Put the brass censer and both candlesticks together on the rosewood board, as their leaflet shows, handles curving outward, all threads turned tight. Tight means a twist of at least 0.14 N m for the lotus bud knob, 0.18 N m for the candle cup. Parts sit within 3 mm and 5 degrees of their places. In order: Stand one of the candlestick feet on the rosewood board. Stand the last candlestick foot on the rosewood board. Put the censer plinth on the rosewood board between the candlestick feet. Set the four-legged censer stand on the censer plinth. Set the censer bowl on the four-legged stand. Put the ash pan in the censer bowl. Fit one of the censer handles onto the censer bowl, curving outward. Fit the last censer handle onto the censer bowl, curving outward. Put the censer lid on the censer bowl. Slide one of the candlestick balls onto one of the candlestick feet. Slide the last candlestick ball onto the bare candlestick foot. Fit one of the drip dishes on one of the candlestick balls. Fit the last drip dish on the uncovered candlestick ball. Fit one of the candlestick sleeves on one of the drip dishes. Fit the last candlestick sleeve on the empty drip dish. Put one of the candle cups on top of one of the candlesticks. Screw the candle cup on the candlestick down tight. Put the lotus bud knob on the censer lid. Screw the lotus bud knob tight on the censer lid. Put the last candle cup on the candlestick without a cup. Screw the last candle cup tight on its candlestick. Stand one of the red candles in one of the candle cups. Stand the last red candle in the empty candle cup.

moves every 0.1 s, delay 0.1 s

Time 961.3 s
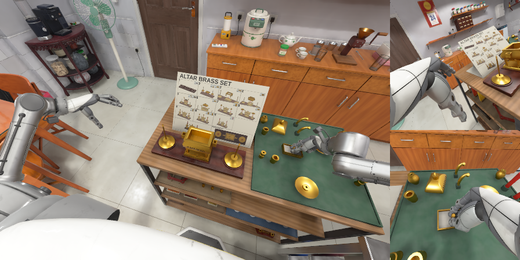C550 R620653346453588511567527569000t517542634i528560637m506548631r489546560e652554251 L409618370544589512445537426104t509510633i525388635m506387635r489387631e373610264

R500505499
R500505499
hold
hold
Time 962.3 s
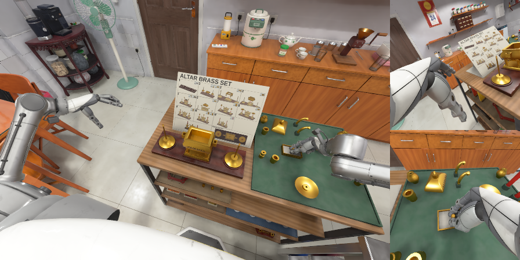C550 R620654346453587512567527569000t517541634i528560636m506549630r489546561e653557251 L410618370544589512445538426104t509510633i525388635m506387635r489387631e373610264

R500489499t498487501i499513500m500519504r500498509
R500484498t498488502i498507499m500520504
R500477499500498499500t499495501i499503499m500515502
R500475499501494499500t500499500i499499500m500505501
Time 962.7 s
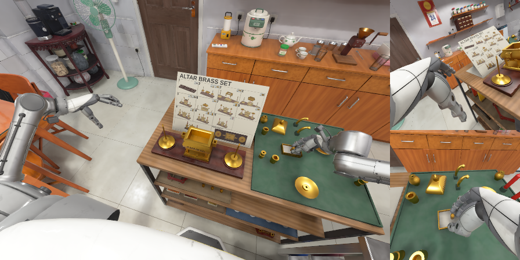C550 R619649346453588511567527569029t515528634i526574636m506573635r489543571e653553250 L409618370544589512445537426104t509510633i525388635m506387635r489387631e373610264

R499482499502489498500i500499500m500498500
R500491499503485496500i500499500m500495500e500487503
R500496500504483496500e500491504
R500498501504482496500
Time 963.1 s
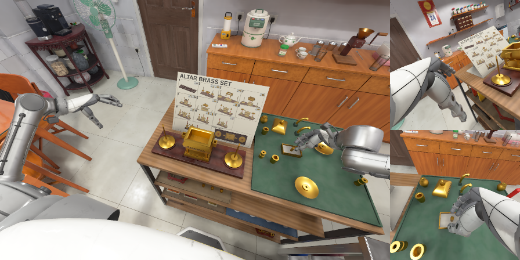C550 R619643346456589506555521581028t515528634i526573635m506573636r489543571e653547249 L409618370544589512445537426104t509510633i525388635m506387635r489387631e373610264

R500499500503482496500
R499498500504482496500
R499498499504483496500
R499499499504483496500
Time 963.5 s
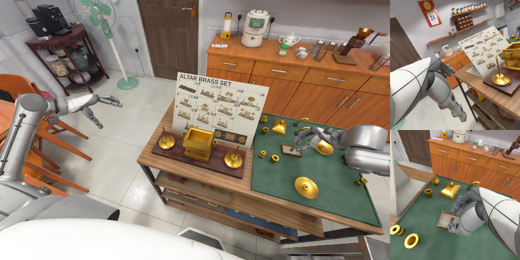C550 R619643346461592500533514594028t515528634i526573635m506573636r489543571e653544251 L409619370544589512445537426104t509510633i525388635m506387635r489387631e373610264

R499498500504483496500
R500498500503483496500
R499499499503482496500
R499498499504482496500
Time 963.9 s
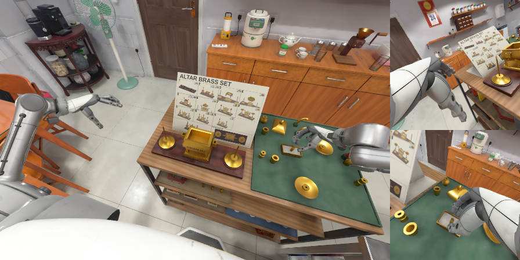C550 R619643346467594495508508599028t515528634i526573635m506573636r489543571e651540255 L409619370544589512445537426104t509510633i525388635m506387635r489387631e373610264

R499498499504483496500
R500498499503483496500
R499499499503483497500
R499498500503483496500
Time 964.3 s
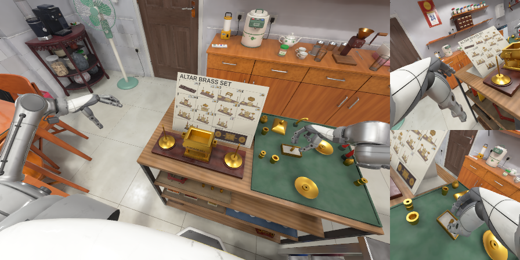C550 R619642346474596493483503598028t515528634i526573635m506573636r489543571e648534261 L409619370544589512445537426104t509510633i525388635m506387635r489387631e373610264

R499499499504482496500
R499499499504482496500
R499499498503483496500
R499498499503483496500e494501511
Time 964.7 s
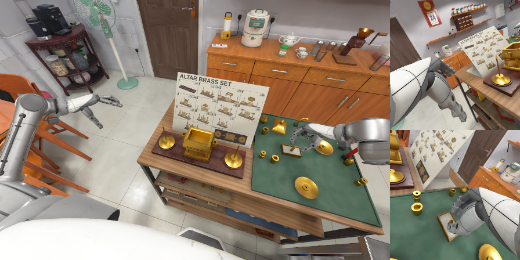C550 R619642346483598493455499589028t515528634i526573635m506573636r489543571e644531268 L409619370544589512445537426104t509510633i525388635m506387635r489387631e373610264

R499498499504483496500
R499499498503483497500e498508506
R499498499503482497500
R500499499503482496500e498507505
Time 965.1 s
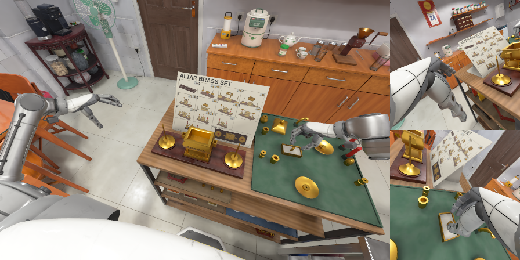C550 R619642346490599494436498577028t515528634i526573635m506573636r489543571e644531269 L409618370544589512445538426104t509510633i525388635m506387635r489387631e373610264

R499499499504483496500
R499499498504483497500e500511503
R499498499503484497500
R500499498503486497500e500510502
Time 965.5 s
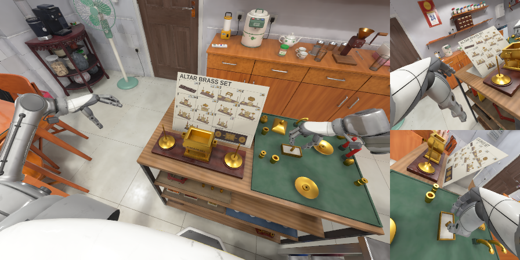C550 R619641346497600498418498557028t515528634i526573635m506573636r489543571e644534270 L409619370544589512445537426104t509510633i525388635m506387635r489387631e373610264

R500499498502491498500
R501500498501495499500e501507499
hold
hold
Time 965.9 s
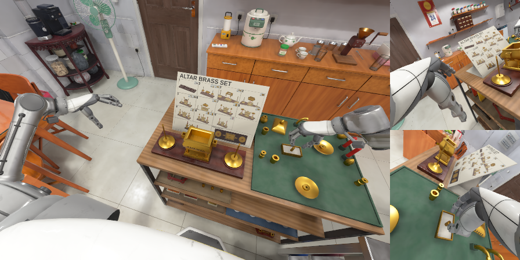C550 R619641346500600501412500547028t515528634i526573635m506573636r489543571e644537270 L409618370544589512445537426104t509510633i525388635m506387635r489387631e373610264

R500499499
hold
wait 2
R500507503499500500500e498512505
R500515507e496519509
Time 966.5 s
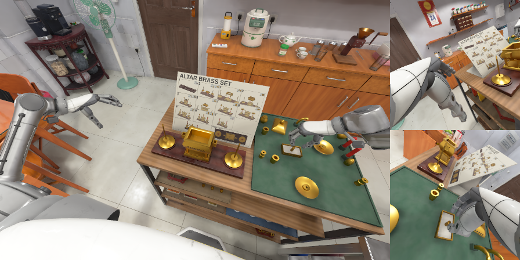C550 R619641346500600500412500547028t515528634i526573635m506573636r489543571e644537270 L409618370544589512445537426104t509510633i525388635m506387635r489387631e373610264

R500518505e496520508 Le500499502
R500515502e498515505
R500512499e499513503
R500509498
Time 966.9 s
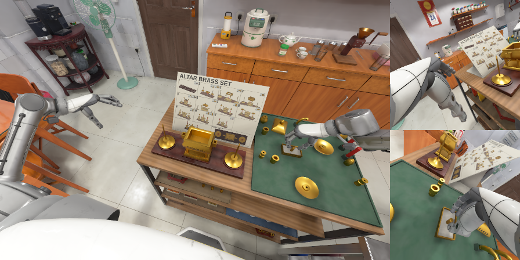C550 R619649348500600499412500547028t515528634i526573635m506573636r489543571e643544272 L409618370544589512445537426104t509510633i525388635m506387635r489387631e373610263

R500507498
R500503499
R500501500
hold
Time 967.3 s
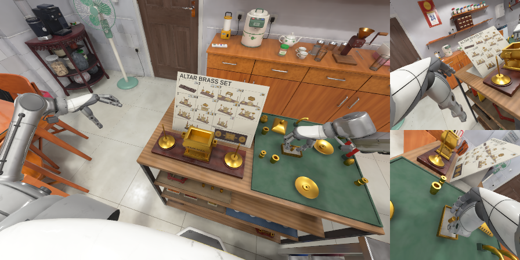C550 R619651348500600499412500547028t515528634i526573635m506573636r489543571e643547273 L409618370544589512445537426104t509510633i525388635m506387635r489387631e373610263

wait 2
Rt500503500i500496500m500496500
Rt501504500i500495500m500494499
Rt501504500i500495500m500494499
Rt501504500i500495500m500494500
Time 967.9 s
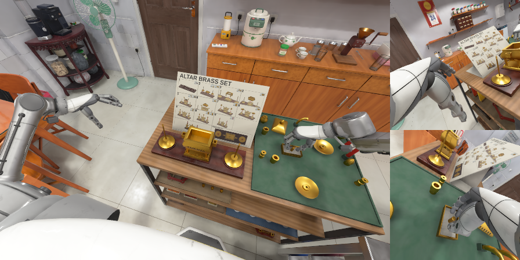C550 R619651348500600499412500547023t515531634i526570636m506569636r489543571e643547273 L409618370544589512445537426104t509510633i525388635m506387635r489387631e373610264

Rt501504500i500495500
Rt501504500i500495500m500495500
Rt501504500i500494500m500495500
Rt500502500i500494500m500495500
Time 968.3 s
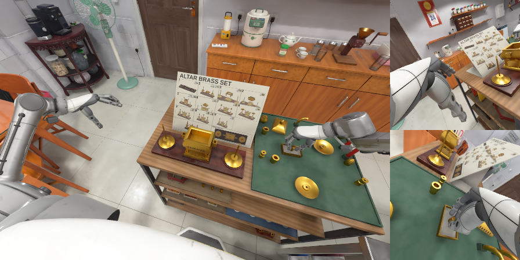C550 R619651348500600499412500547011t516536634i526563636m506562635r489543571e643547273 L409618370544589512445537426104t509510633i525388635m506387635r489387631e373610264

Rt500499500i500494500m500495500
Rt500502499i500499499m500499499
Rt501506498i499498498m500499498r500500499
Rt501511497i499497498m500497498r500500497
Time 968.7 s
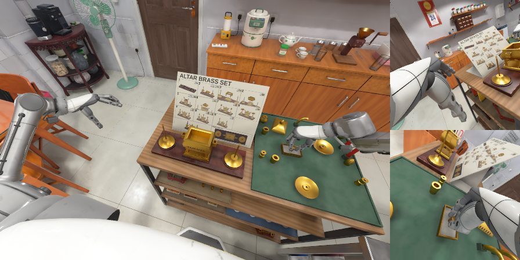C550 R619651348500600499412500547006t516536634i526558636m506558635r489543571e643547273 L409618370544589512445537426104t509510633i525388635m506387635r489387631e373610264

Rt501509498m500497499
Rt500508498i499495499m500497499r500500497
R500498498t500507498r500500497
R500497499t500508498i498494498m500496498r500500497
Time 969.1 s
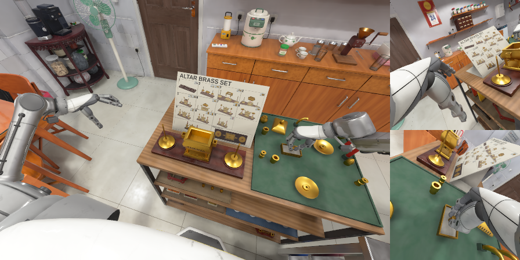C550 R619651348500600499412500547003t517539634i526558635m507557635r489544568e643547273 L409618370544589512445537426104t509510633i525388635m506387635r489387631e373610263

R500494499t500508498r500500497
R500490499t500508498r500501497
R500486499t500509497r500501497
R500482498t500509497r500501497
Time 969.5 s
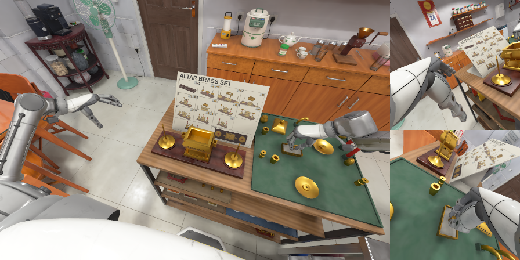C550 R619649348500600499412500547003t517539634i526558635m507557634r489544564e643545272 L409618370544589512445537426104t509510633i525388635m506387635r489387631e373610263

R501481498t500510497m499496498
R500484499t500511497i499493498m499495498r500501498
R500490499t500513496i498493497m500494497
R500494499t500512496i498492497m500495498r500502499
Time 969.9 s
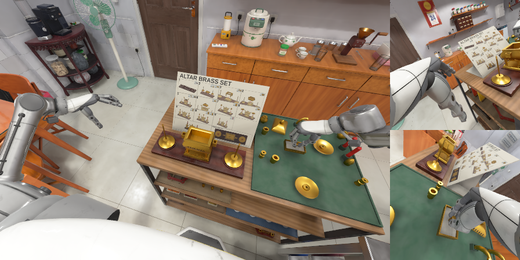C550 R619643348500600500412500547002t517539634i526558635m506556634r489545561e644540271 L409618370544589512445538426104t509510633i525388635m506387635r489387631e373610264

Rt500512496m500495498
Rt500512496
R501499499t500512496
Rt500512496
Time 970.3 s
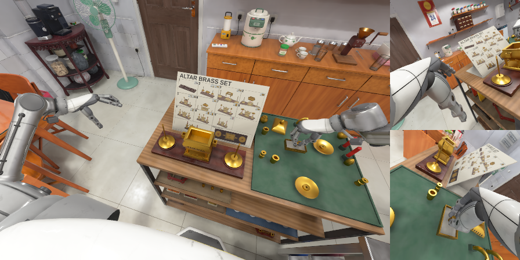C550 R619641348500600499412500547001t517540634i526558635m506556634r489547560e644539271 L409618370544589512445537426104t509510633i525388635m506387635r489387631e373610263

Rt499512496
Rt499512496
Rt499512496
R500493499t499512496
R500482499t499512496
R500469499t499512496
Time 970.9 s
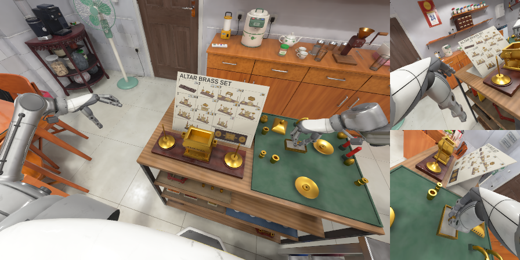C550 R619641348500600499412500547001t517540634i526558635m506556634r489547560e644539271 L409618370544589512445537426104t509510633i525388635m506387635r489387631e373610263

R499457499t499512496e502478492
R497449499t499512496
R493446499t499512496e500473491
R484451499499500500500t499512496e499478493
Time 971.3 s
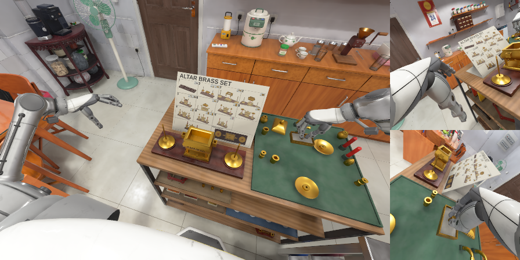C550 R618621348500600500412500547001t517540634i526558635m506556634r489547560e645526265 L409618370544589512445537426104t509510633i525388635m506387635r489387631e373610263

R470460499498500501500t498512496e495479499
R457472500t498512496
R449485500498500501500t498512496
R446494499t498512496
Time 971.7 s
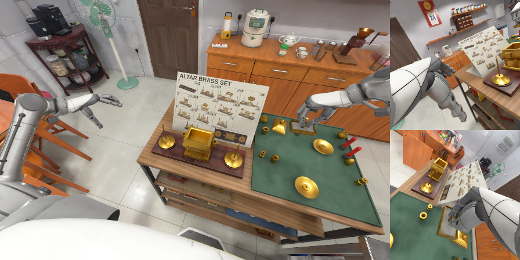C550 R607608349500600498412500547001t517540634i526558635m506556634r489547560e643519265 L409618370544589512445537426104t509510633i525388635m506387635r489387631e373610264

R446498499499500502500t498512496
R446499499499500502500t498512496
R446499498499500502500t498512496
R446499498499500502500t498512496
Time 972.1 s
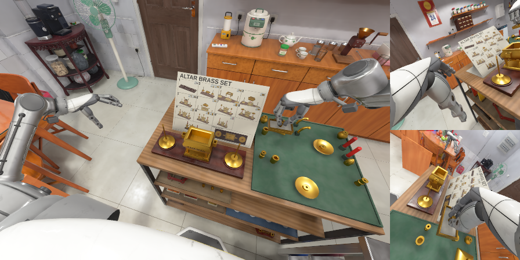C550 R584607349498600496412500547001t517540634i526558635m506556634r489547560e638515272 L410618370544589512445537426104t509510633i525388635m506387635r489387631e373610263

R447499498499501502500t498512496
R447499499499501501500t498512496
R447498499499500501500t497512496
R446499498499500502500t497512496
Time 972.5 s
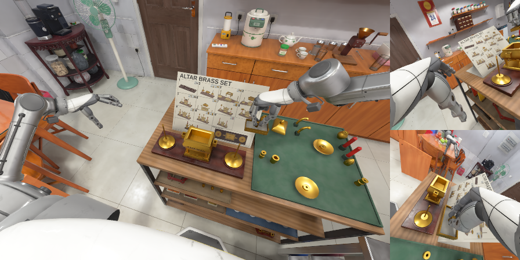C550 R560607349497600494412500548001t517540634i526558635m506556634r489547560e629512282 L410618370544589512445537426104t509510633i525388635m506387635r489387631e373610263

R447499499t497512496
R447499498499500501500t497512496
R447498498499500501500t497512496
R446499498499501502500t497512496
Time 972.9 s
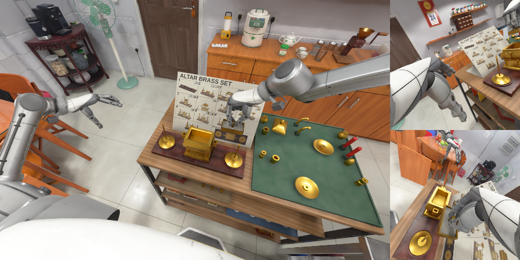C550 R537607349495600491412500548001t517540634i526558635m506556634r489547560e615509294 L410618370544589512444537426104t509510633i525388635m506387635r489387631e373610263

R446499499t497512496
R453504499500500502500t497512496
R464514498500500501500t497512496
R478519498t497512496
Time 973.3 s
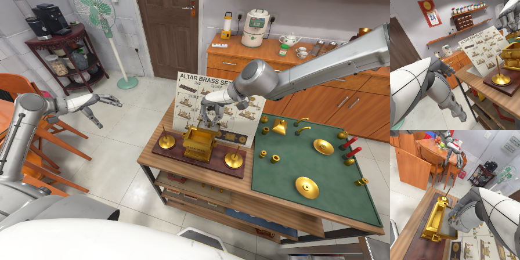C550 R515608349494599490413500549001t517540634i526558635m506556634r489547560e600509303 L410618370544589512445537426104t509510633i525388635m506387635r489387631e373610263

R490518499500500501500t496512496
R498513499t496512496
R501507499t496512496
Rt496512496
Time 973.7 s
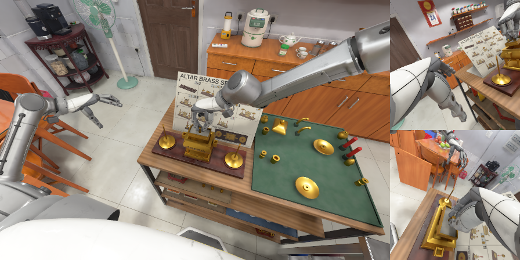C550 R508615349493599489413499549001t517540634i526558635m506556634r489547560e595515307 L410618370544589512445537426104t509510633i525388635m506387635r489387631e373610263

Rt496512496
R501499498t496512496
Rt496512496
R501499499t496512496
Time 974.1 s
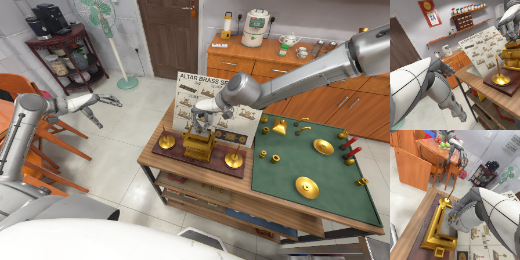C550 R509616349493599489413499549001t517540634i526558635m506556634r489547560e595516308 L410618370544589512445538426104t509510633i525388635m506387635r489387631e373610263

Rt496512496
Rt496512496
Rt495512496
Rt495512496
R501499498502501500500t495512496
R501500496505501499500t495512496
